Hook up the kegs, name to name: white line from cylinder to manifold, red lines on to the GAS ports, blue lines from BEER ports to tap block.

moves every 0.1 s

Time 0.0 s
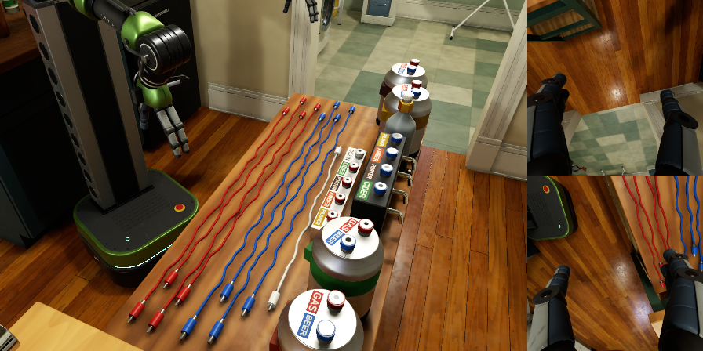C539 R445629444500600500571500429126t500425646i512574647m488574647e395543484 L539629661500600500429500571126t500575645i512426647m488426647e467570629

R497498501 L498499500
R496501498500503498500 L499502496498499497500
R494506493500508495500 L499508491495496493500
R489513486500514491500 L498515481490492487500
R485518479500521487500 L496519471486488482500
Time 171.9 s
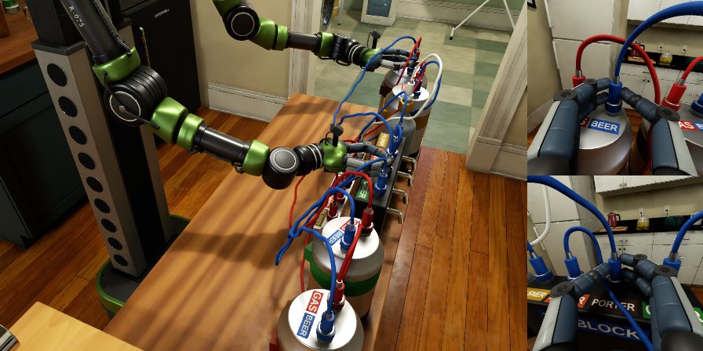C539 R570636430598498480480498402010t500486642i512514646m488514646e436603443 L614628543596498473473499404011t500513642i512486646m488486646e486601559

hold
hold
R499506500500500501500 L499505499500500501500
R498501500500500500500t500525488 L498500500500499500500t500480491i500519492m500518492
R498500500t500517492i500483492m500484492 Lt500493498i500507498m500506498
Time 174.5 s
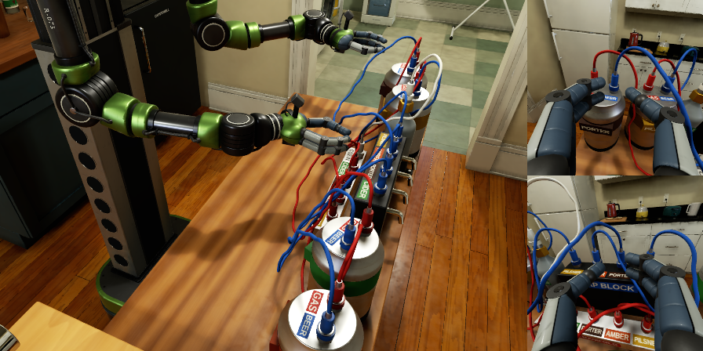C539 R545625439597512479479499402028t500477646i512522646m488522646e405608451 L589618551595512470470500405028t500523645i512478647m488478647e462608556

R437471522505502515500 L441480517506503516500
R432472521505502516500t500496500i500504501m500504501 L437482516506503517500t500505500i500495500m500495500
R424473515506504517500t500487500i500513501m500513501 L430484510506503518500t500513500i500487500m500487500
R419475507506505518500t500484500i500516500m500516500 L425486504507503519500t500515500i500484500m500484500
R416478500506506519500 L423489497507503519500t500512500m500488500
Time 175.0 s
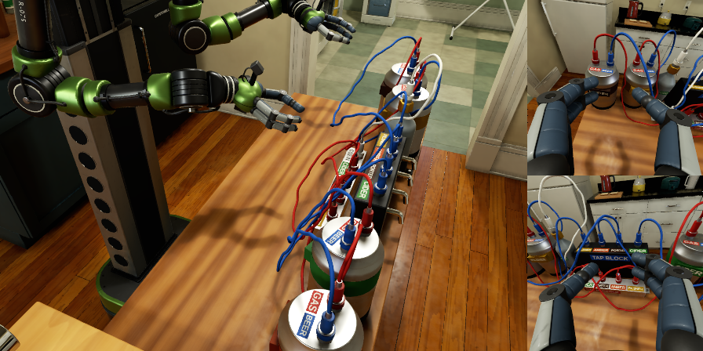C539 R517616446591535477476500403051t500465646i512533647m488534647e380605455 L563612556588536468466501406052t500535645i512466647m488466647e448608550

R419481494506507519500 L425492491507503519500
R430485492505507517500 L435494489506503516500
R445489492504506514500 L449496490504502513500
R465494495502504509500 L468498493
R482497497 L484500496501501505500
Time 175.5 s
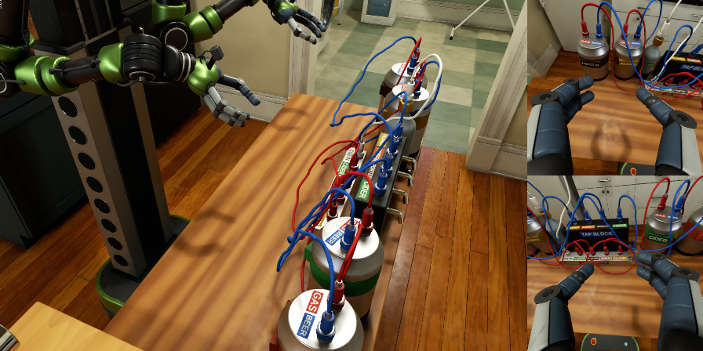C539 R493611443580553473468500405060t500461646i512538646m488538646e361596462 L541611553579553469464500407060t500539645i512462646m488463647e435607542

L494500498
hold
hold
hold
hold
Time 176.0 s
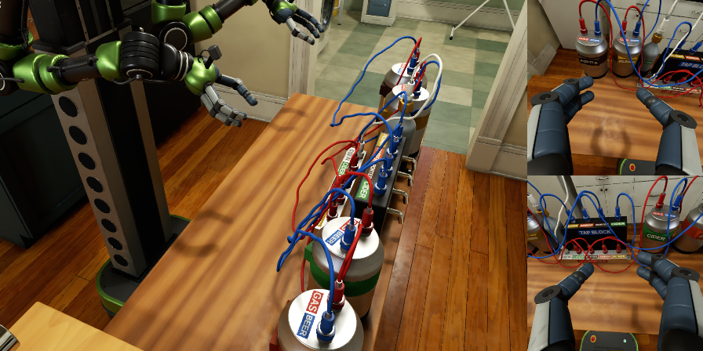C539 R492611443580554473468500405060t500461646i512538646m488538646e360595463 L541611552578554469463500407060t500539645i512462646m488463647e435606541

hold
hold
hold
hold
hold
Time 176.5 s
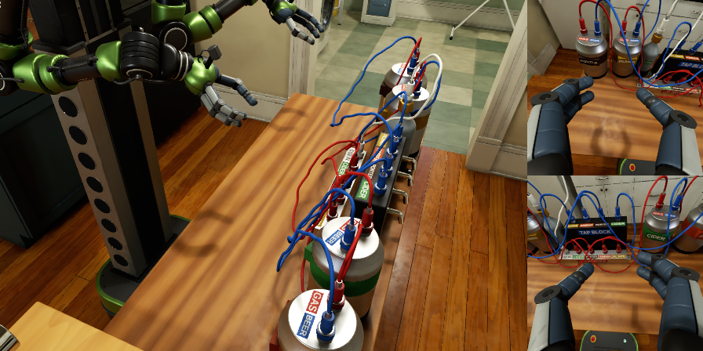C539 R492611443580554473468500405060t500461646i512538646m488538646e360595463 L541611552578554469463500407060t500539645i512462646m488463647e435606541

done
